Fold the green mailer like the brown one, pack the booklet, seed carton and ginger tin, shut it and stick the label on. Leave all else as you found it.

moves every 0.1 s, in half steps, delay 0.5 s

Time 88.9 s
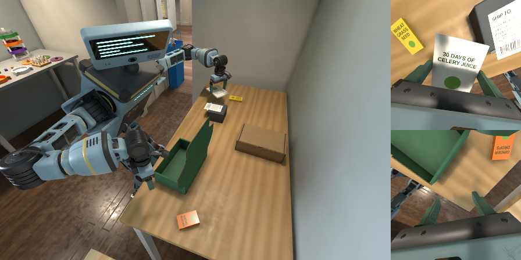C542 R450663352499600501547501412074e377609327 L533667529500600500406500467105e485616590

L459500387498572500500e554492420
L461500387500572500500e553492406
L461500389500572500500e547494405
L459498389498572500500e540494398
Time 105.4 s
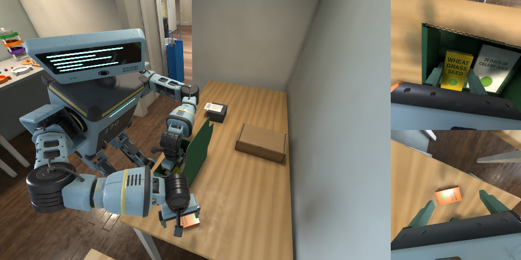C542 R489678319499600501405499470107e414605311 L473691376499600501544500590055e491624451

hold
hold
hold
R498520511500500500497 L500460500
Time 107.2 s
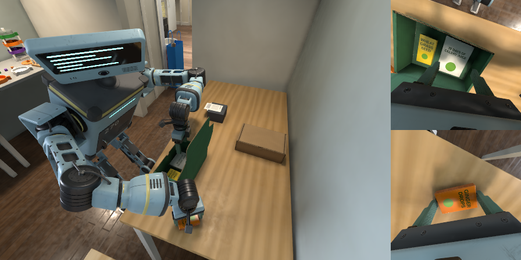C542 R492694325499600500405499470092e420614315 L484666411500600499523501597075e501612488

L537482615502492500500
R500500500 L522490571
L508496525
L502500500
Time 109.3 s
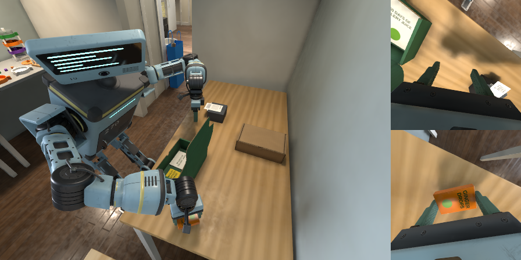C542 R485680320499600500403499475085e411605309 L498660454500600500502500600075e491611531

R448486600500530502500
R490492611500530502500
R527498615502532502500
R545500614502526502500
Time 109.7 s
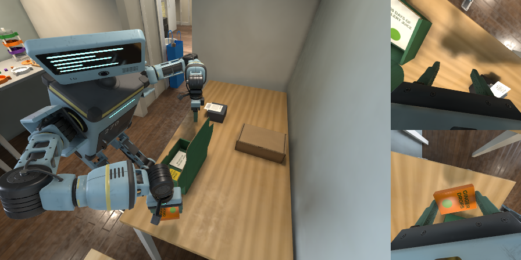C542 R467670326499600500400499494085e394596302 L498660454500600500502500600075e491611531

R549500613500516502500e592482568
R549500613e589488574
R550500609e582494578
R550504607e574502579
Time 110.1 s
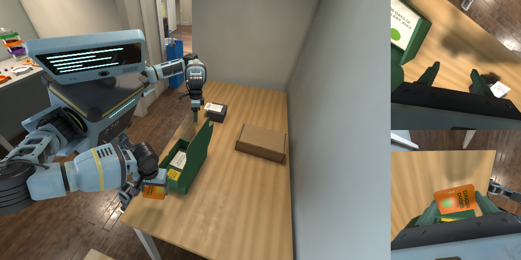C542 R461667350499600500402499520085e401591307 L498660454500600500502500600075e491611531

R552506609502500498500e571506586
R552510607
R551514599
R536522561
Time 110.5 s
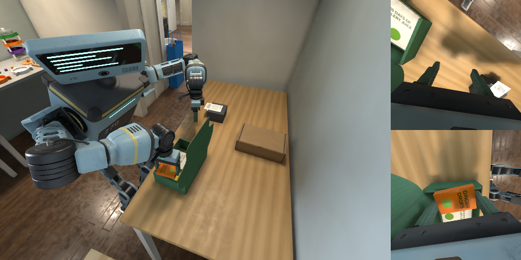C542 R472668374498600499404498527085e420589323 L498660454500600500502500600075e491611531

R519528517
R507542495
R501560494
R500568498
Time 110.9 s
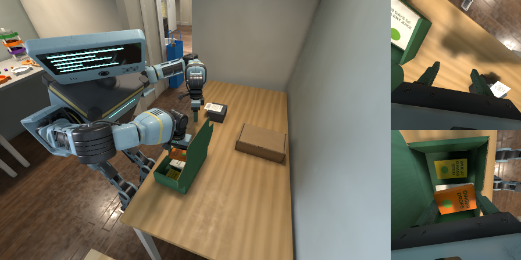C542 R483670397499600500404499527085e435592342 L498660454500600500502500600075e491611531

R500564500
R500552498
R500536498500500500512
R500518500
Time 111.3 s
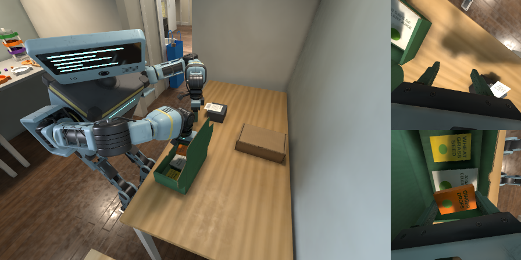C542 R485679399499600500404499527085e438597345 L498660454500600500502500600075e491611531

hold
hold
hold
hold
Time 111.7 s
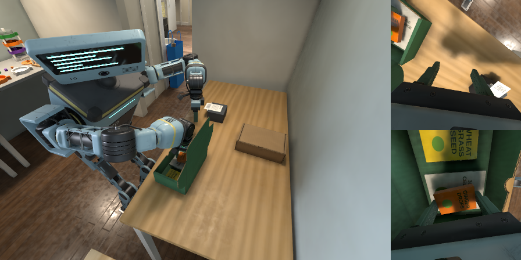C542 R485690399499600500404499527085e440604345 L498660454500600500502500600075e491611531

R500466500 L534484474487476494500
R500432500 L568468448474450488500
R500416500 L583462440465438485500
R495424493500500500477 L583464440464440488500
R473444458499500496500 L583462440462442490500e508496487
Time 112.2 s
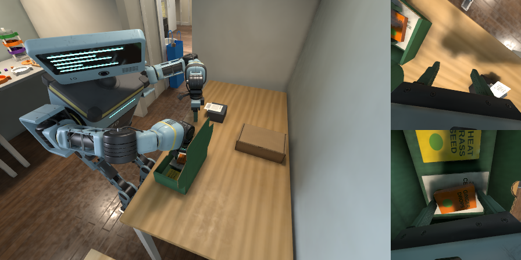C542 R485691399499600500404499527097e440604345 L499660454500600500500500600075e491611531

R448464421500500490500 L583460440459442495500e510496484
R437474399500500488500e419460402 L583458438455442497500e507498483
R436476397500498488500e409466406 L577464437457448499500
R441474400500498488500 L549482429474468500500
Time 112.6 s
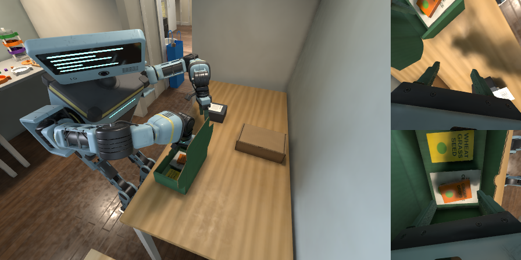C542 R485674398500600500404500527089e437596343 L516652441515596478458526587075e492611528

R443472400502498488500 L518502424490488500500
R442470396502498486500 L501506447
R445466398501498484500e375524419 L499502480
R448458403501498480500e365554421
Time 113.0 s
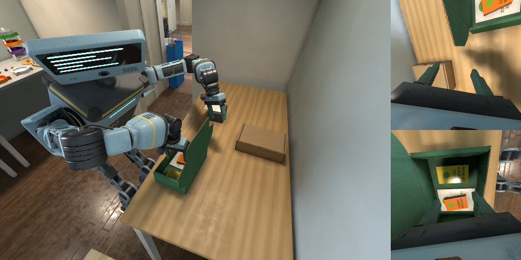C542 R471668377509600500404509526074e421587325 L533645427528587459430548554075e494610523

R458452404500500476500e364558437
R499450409500500474500
R545448420499498472500
R584458431500498476500
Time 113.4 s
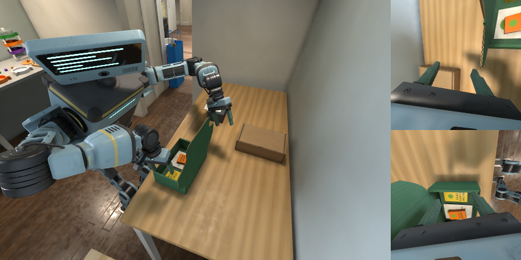C542 R461662358519598502405518525074e395588306 L534645418529586458429549551075e497610515

R601468439501500482500e531500505
R610474441502500486500e553492512
R609480450500500488500e561494514
R594492491499500492500e566490519
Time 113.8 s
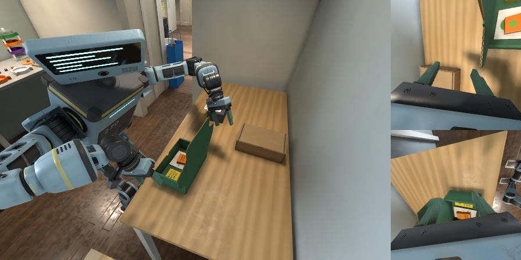C542 R462650337540592503411538524074e373597297 L533645418529586458429549551075e497610515

R572506531499500496500
R542508536
hold
hold
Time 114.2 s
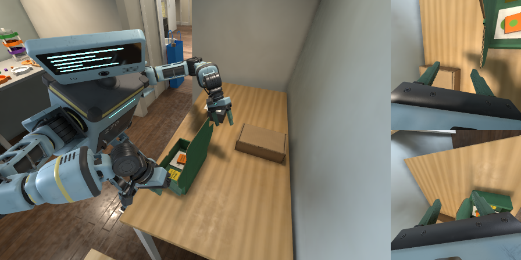C542 R485645326549587504415547524074e383597298 L533645418529586458429549551075e497610515

hold
hold
hold
R503500520 L486500486
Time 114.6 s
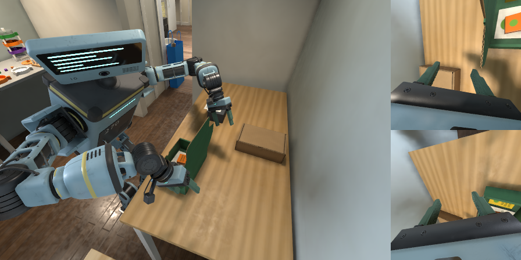C542 R492646331550587504415547524074e392596302 L534646418529586458429549551075e497611515

R502498536 L472500476
R489498534497500496500 L465498485497500496500
R473498523497502492500 L466498504497498494500
R465500524497512494500 L461498510497490496500
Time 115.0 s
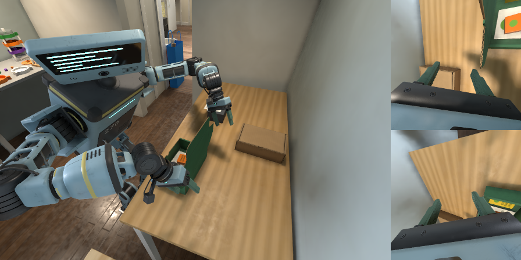C542 R492646331550587504415548524074e392596302 L533646418529586458429549551075e497611515

R464502526498522500500 L457500511500478498500
R465502532500530502500 L454500506500470500500
R470502537500532502500 L453500500500468500500
R479504542500522500500e522494511 L456502491500476500500
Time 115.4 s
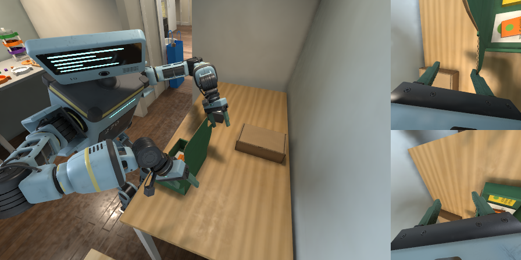C542 R489646337552585501417551524074e392595302 L526645417532585458430551550075e497610515

R487504545500512500500e526502510 L459502483500488500500
R497504543e530506511 L466502475500494500500
R507502539504500499500e531530503 L473502470498500502500
R513506530518482499500e505558483 L483506468488520512500
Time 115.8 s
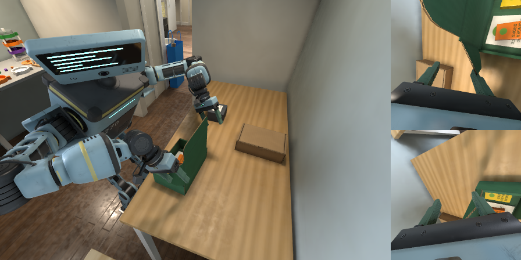C542 R481646343550586489423550539074e392591303 L517645419541585466422552536075e497608514

R516510522532464497500e475560472 L489508471478538524497
R512514522542454495500 L488512478470546529500
R505514528544452495494 L481512481468548530496
R507512527542452495500 L483512481468548530500
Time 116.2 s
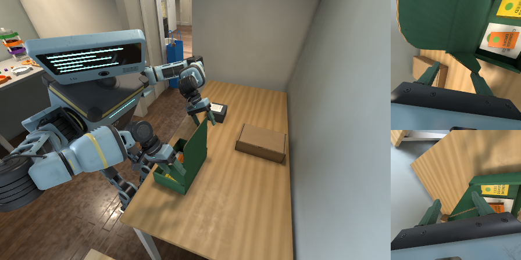C542 R481646351550586488424550541074e397594304 L511645414542585468421552534075e498607508

R512508524541454493487 L488508478470546529490
R511508520540460495500 L490508477472542529500
R509508519538468500485 L489508480476534528485e502540488
R510512521540492510500 L489510480484508537500
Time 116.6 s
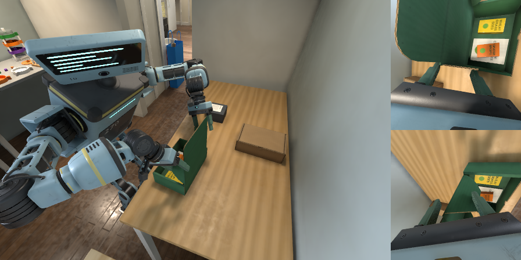C542 R483649358548581533413541526068e392606299 L507648409506580441426543551069e497616516

R513514520542514523482 L492514477494486548482
R517516517544526533500 L498516476497474555500
R519514515544528533478 L502514475497472555478
R520510509535522527500 L507510479499478543500
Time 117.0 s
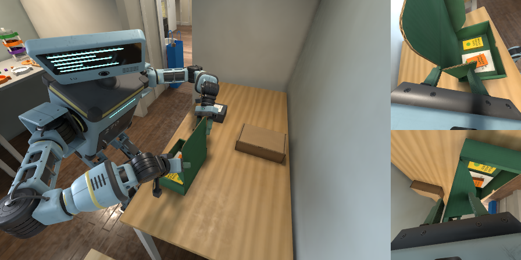C542 R485651362536566566408536515044e393619298 L505649405472565430432538563044e497626516

R517506505521514517500 L509506482501486528500
R511506506510508509500 L504506487500494514500
R503506508500502502519 L497504494500498502520
R493506507491496495500 L490504502502506489500
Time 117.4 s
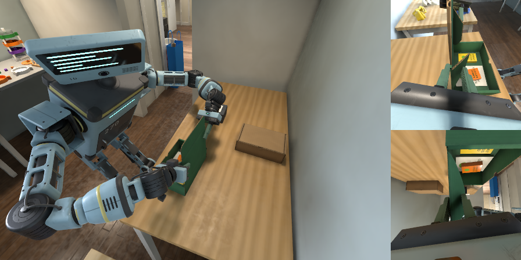C542 R488653365536552578407510536014e395626299 L504651400463551423414512549014e497632514

R484502503479488485533 L488500512504512475529
R478492491465478473500 L489492522503522455500
R477486486450474466526 L494488527504528439525
R480482477440486469500 L503484530516516435500e501442518
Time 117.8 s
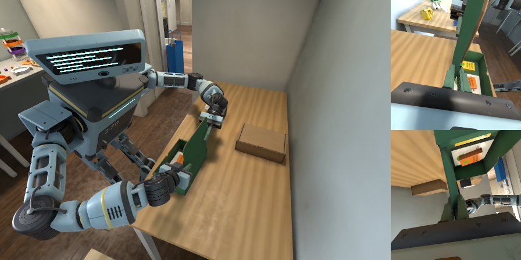C542 R490653365537547580409499542014e396628300 L506652398461546420410500544019e497635513

R483478468440500478500 L512480535522498440513
R475472449462506488492 L522472549516494461500
R472468442489504496472e455480487 L530476560507496491526
R485464460524504496500e455508487 L529496542508494525500
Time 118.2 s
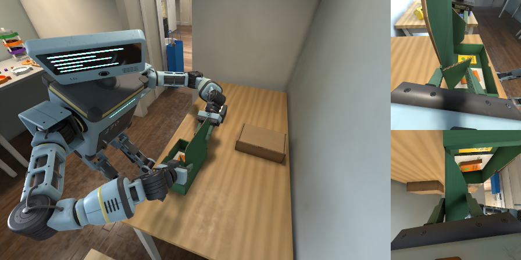C542 R486652364536562569407528523068e394623299 L504651403469562428424530558068e497630515

R500460488551504492500e464534490 L525516514514490550500
R508462497565504491500 L520528499520490562500
R508462497567502491500 L520528497522490561500
R508460501567500491500 L520526499526490559500
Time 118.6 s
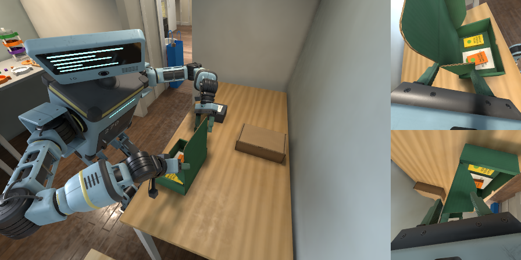C542 R481646353544571555411540519046e386614296 L509646414485573434429539559096e495621522

R508462501568496493500 L518528501530490558500
R508462501568494495500 L518530499533492555500
R508462501566492497500 L518530499537492553500
R506464501561488498500 L518526499536494547500
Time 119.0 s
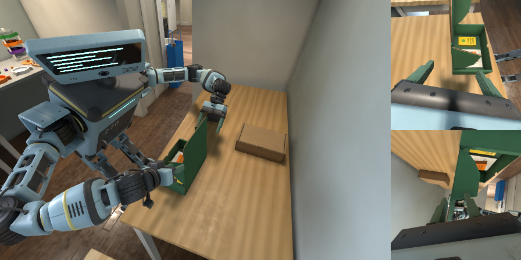C542 R482638353549542577413533537040e380623295 L513650414461571442417501556101e498623513

R504466501555486501500 L516524501535496541500
R504474501543490501500 L512518500529496530500
R502486502522496500500
L502502502
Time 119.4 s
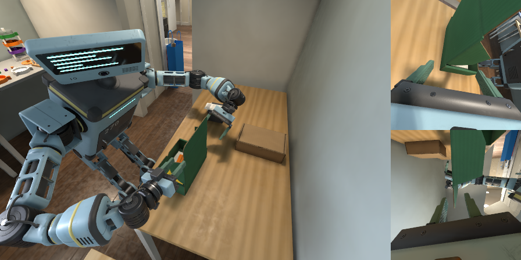C542 R484629353546494589412513546040e381636297 L518657414434561457425449543101e501625496

L500500502500500500500
hold
hold
hold
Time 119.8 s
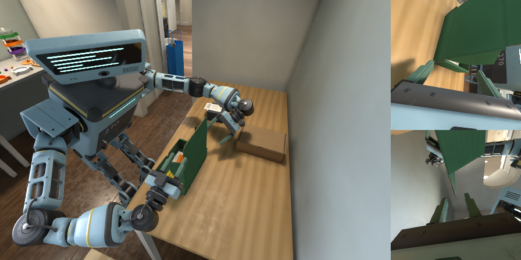C542 R485624353541472587410502543040e385644300 L520660414424555465435431532101e500627480

R507500517500498500486 Le503506506
R514500534
R519500543498500498500
R516496538
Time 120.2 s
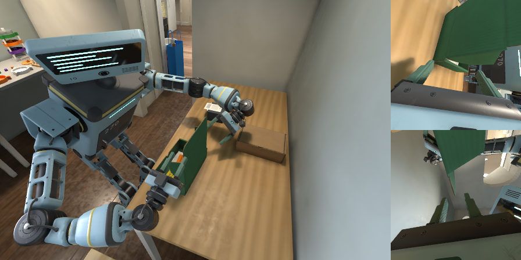C542 R485624353541472587410502543040e385644300 L520660414424555465435430531101e500627480

R510502523
R503500508
R500500500
R500500500500500500474
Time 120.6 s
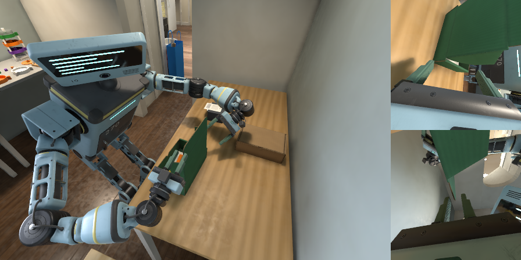C542 R487624359540472587409503542026e389646301 L520660414424555465435431532101e501627481

hold
hold
hold
hold
